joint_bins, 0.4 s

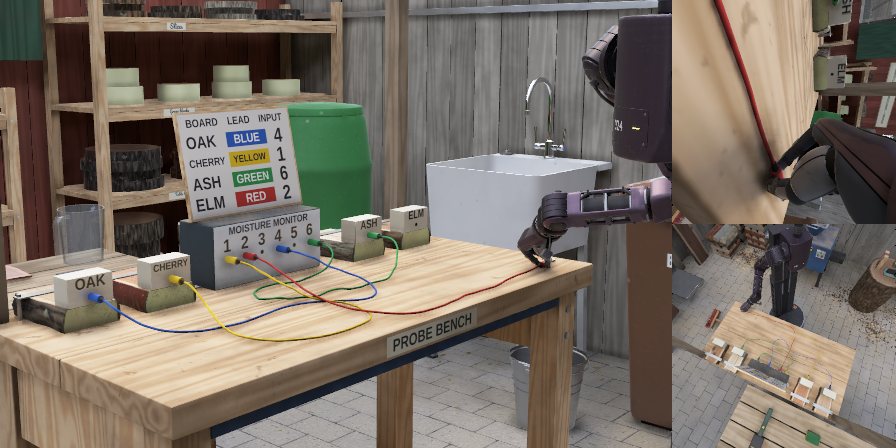R joints -44 7 38 114 -23 -63 24, 58 -505 12, -53 -41 -74, 61 -79 0, 3, tips 12 28 105, 13 51 106, 5 37 62, -9 34 56, -18 33 49. Torso joints 821. Base. Camera 791 1395 478, -14 -97 -19, -99 15 0

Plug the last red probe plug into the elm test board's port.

128 128 128 128 128 128 128 1 130 143 121 131 115 121 128 128 125 128 128 125 128 128 126 128 128 128 128
